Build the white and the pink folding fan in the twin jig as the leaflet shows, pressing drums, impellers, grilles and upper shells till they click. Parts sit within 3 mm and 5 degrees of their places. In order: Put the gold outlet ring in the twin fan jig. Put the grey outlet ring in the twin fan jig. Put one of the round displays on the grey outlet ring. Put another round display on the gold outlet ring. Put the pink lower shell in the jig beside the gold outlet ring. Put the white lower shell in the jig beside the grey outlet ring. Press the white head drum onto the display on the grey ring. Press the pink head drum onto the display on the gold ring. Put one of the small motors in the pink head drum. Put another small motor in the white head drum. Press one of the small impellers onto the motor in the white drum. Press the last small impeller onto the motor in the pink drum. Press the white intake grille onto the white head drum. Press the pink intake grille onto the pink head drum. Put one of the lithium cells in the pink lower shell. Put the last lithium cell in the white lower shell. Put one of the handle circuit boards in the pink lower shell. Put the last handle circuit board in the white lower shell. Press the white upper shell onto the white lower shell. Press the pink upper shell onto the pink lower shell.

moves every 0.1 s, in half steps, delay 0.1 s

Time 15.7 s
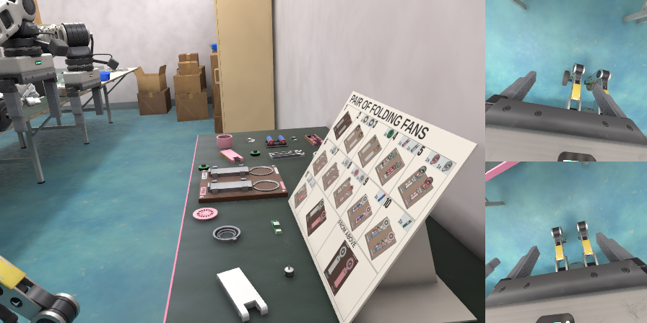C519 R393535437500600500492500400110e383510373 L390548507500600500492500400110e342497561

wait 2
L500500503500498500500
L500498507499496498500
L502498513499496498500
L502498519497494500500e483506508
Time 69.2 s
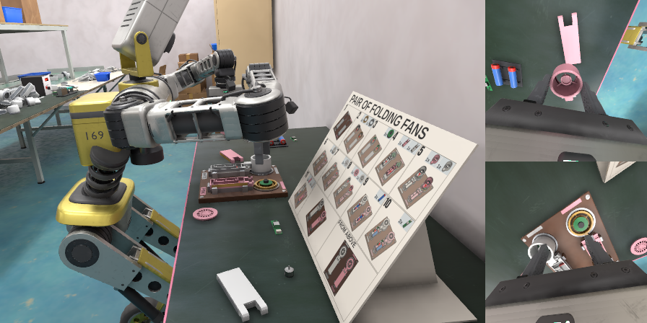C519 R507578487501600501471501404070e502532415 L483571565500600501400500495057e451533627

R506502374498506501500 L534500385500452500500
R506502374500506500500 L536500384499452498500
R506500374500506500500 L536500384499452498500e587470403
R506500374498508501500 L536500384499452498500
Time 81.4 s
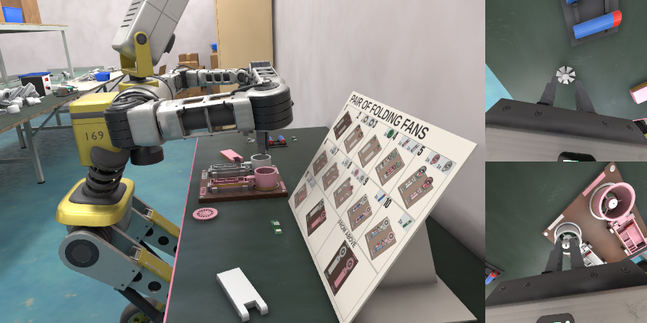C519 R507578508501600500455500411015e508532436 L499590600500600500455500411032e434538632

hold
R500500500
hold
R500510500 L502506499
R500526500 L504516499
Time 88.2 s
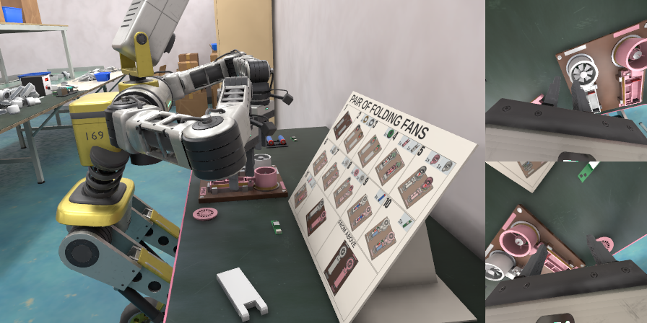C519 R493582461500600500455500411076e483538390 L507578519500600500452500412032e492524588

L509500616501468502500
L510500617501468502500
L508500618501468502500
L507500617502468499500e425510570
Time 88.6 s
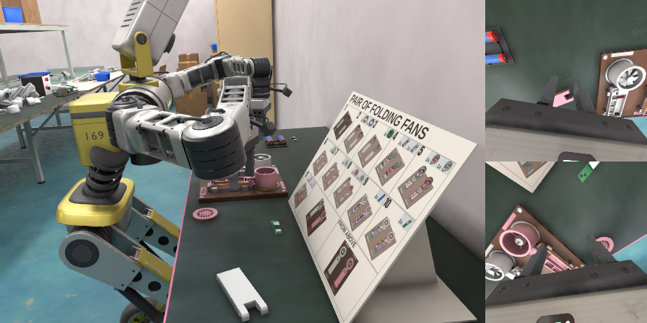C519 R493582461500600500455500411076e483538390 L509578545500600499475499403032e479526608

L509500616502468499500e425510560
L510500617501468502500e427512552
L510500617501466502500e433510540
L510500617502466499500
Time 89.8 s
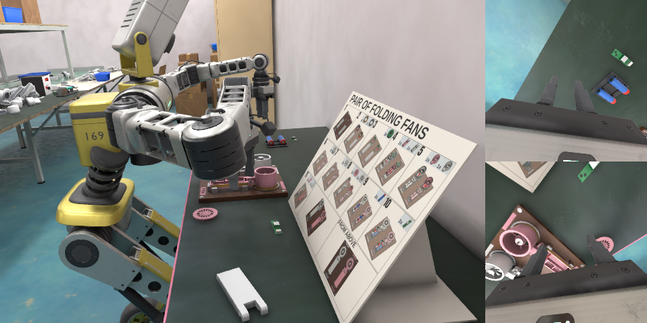C519 R493582461501600500455500411076e483538390 L515580622500600499548499412032e444535630

L506510548502486499500
L505508526503494500500
L503502510
hold
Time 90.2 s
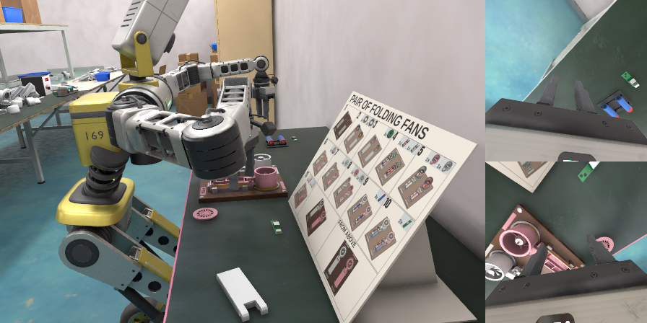C519 R493582461500600500455500411076e483538390 L516582632500600500555500417032e444534630

hold
hold
B500500499
B499500492
B498500480
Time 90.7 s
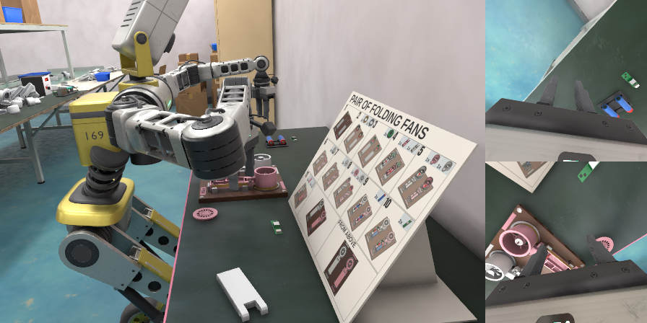C519 R492582461500600500454500411076e483538390 L516582631500600500555500416032e444534630

B496500466
R499500498 L503500498 B494500453
B493500442
L500500497 B493501435
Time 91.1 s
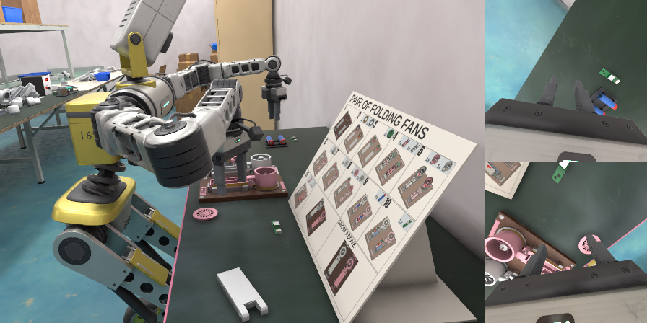C519 R485582452500600500444500417076e471538384 L529582619500600500545500411032e455534626

B493501430
L500500500 B492501428
B492500429
B492500433
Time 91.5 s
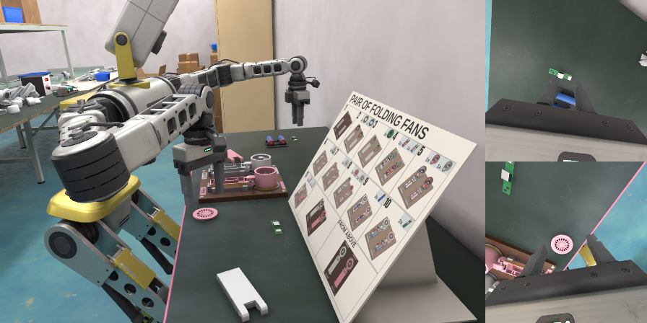C519 R470582439501600500428500431076e441538376 L548582592500600500524500403032e477534616

B493500439
B494501449
B496501461
L500500503 B497500474
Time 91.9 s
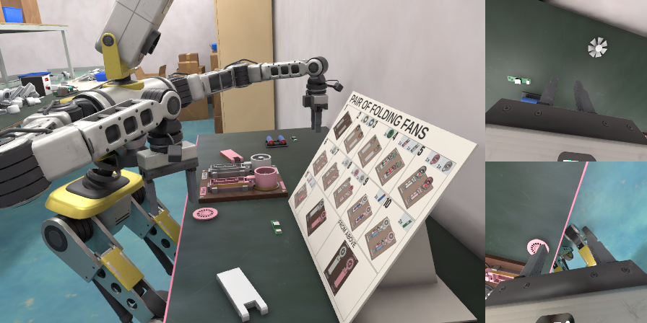C519 R455582431501600500417500445076e414538374 L559582568500600501507501400032e494534602

B499500488
R501500502 L500500503
hold
hold
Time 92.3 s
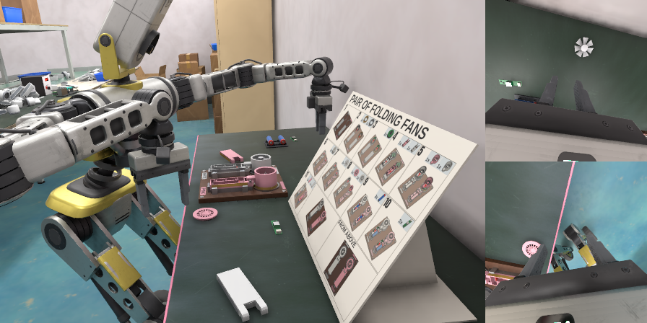C519 R453582430500600500415500447076e408538374 L561582564500600500504500400032e498534599

hold
L513504498500500497500
L530512493500498493500
L551524485499498488500
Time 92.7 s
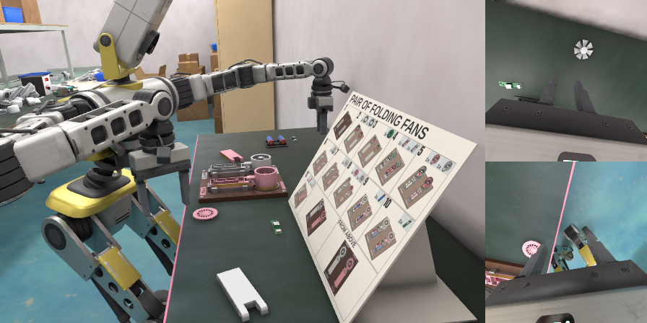C519 R453582430500600500415500447076e408538374 L563583563502600500504500400032e499534599

L566534481501496484500
L558532484502496486500
L538524491501498492500
L519512496499500496500
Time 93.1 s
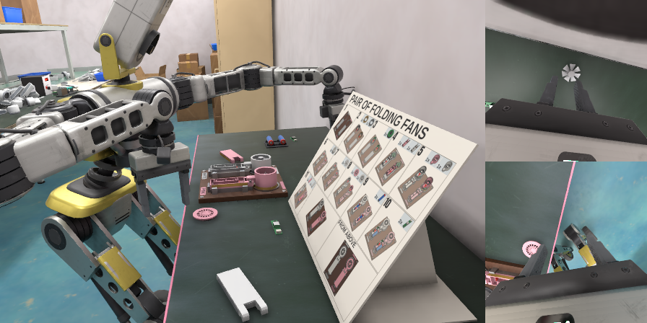C519 R453582430500600500415500447076e408538374 L575589560511599501507500400032e504535593

hold
hold
hold
L502506493
L503512488502500499500
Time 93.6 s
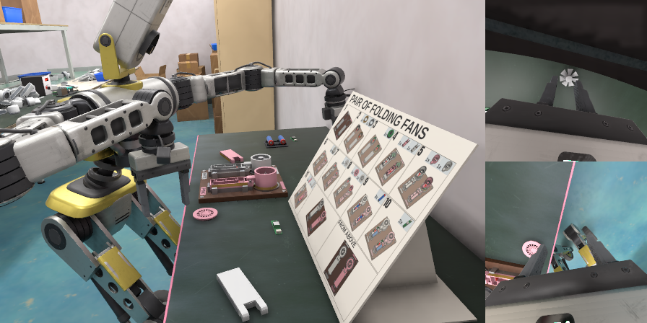C519 R453582430500600500415500447076e408538374 L576590559512599501506500400032e505536591

L501518492
L499522498
L500518500
L500510500
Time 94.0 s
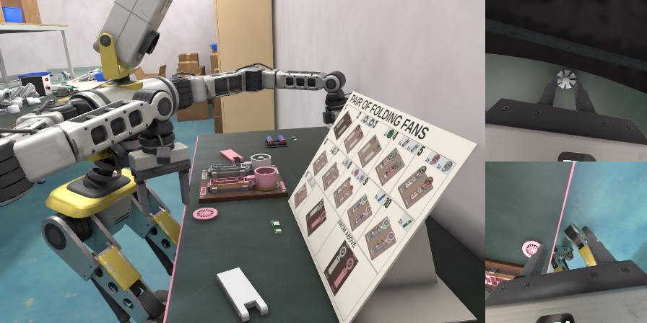C519 R453582430500600500415500447076e408538374 L576594558512599501506501400032e506537590

L500504500
hold
hold
hold
L497486500498500501500
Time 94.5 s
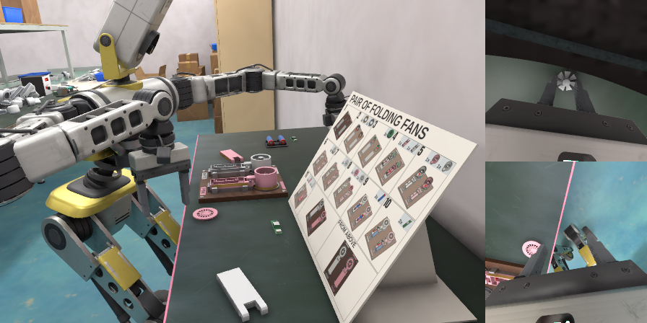C519 R453582430500600500415500447076e408538374 L577595558512599501506501400032e506537590

L496472501498500504500
L488474504500500510500
L484486505499500516500
L485494504499500516500
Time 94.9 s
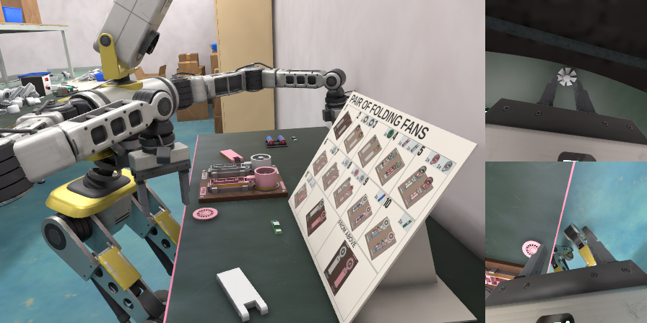C519 R452582430500600500415500447076e408538374 L575591558509600501506500400032e506536590

L490498503500500510500
L494500502499500506500
hold
hold
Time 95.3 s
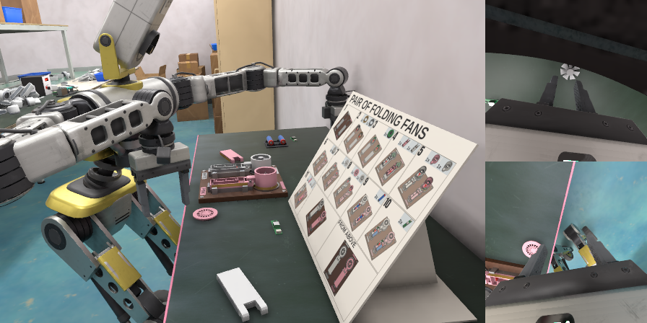C519 R453582430500600500415500447076e408538374 L573590559500600500506500400032e507536589

L503500500500500497500
L507500500502500493500
L513500498502500489500
L516500495501500484500
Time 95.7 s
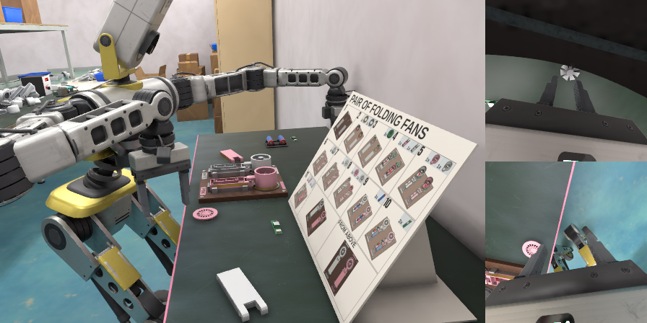C519 R453582430500600500415500447076e408538374 L573590559502600500506500400032e507536589

L514500495500500487500
L509500496500500490500
Le495490504
hold
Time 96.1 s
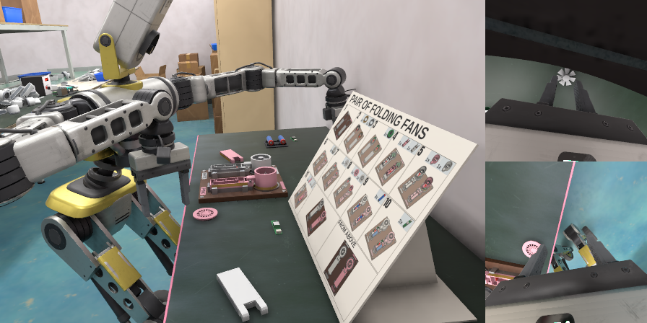C519 R453582430500600500415500447076e408538374 L576590558512599501506500400032e506536590

hold
hold
L500510500
L502520499
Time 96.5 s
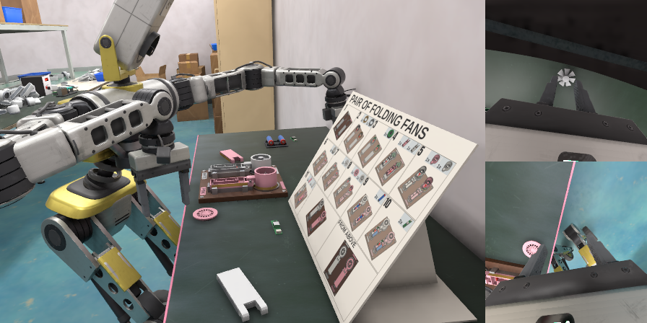C519 R453582430501600500415500447076e408538374 L576590558513599501506500400032e505535590

L502522499
L500516500
L500510500
L500508500
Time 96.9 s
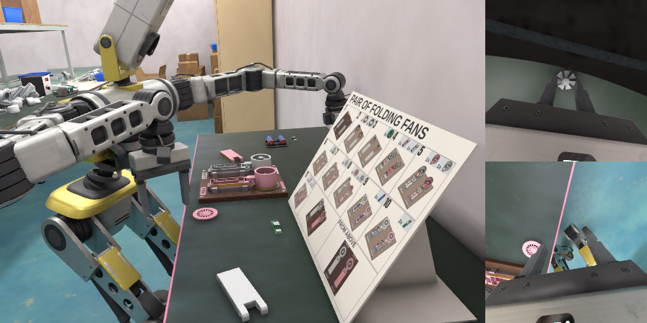C519 R453582430500600500415500447076e408538374 L577594557512599501506500400032e506536590

hold
hold
hold
L500500500500500500476
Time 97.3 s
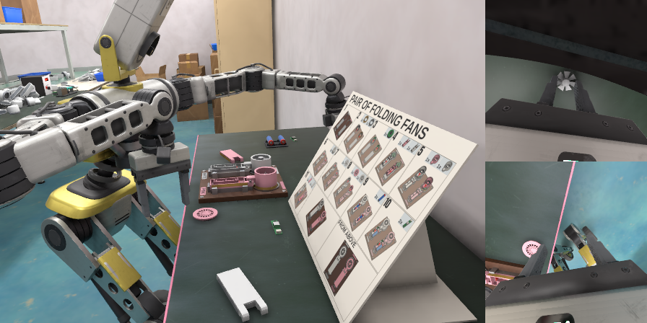C519 R453582430500600500415500447076e408538374 L577595557513599501506500400032e506537590

hold
hold
hold
L499492498
L496480498
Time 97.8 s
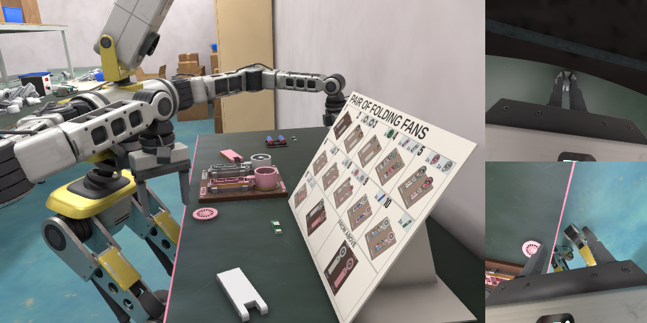C519 R453582430500600500415500447076e408538374 L577595557513599501506500400013e506537590

L488458487500506500504
L472432469500512500500
L453424447500518500500
L436436428501526502500
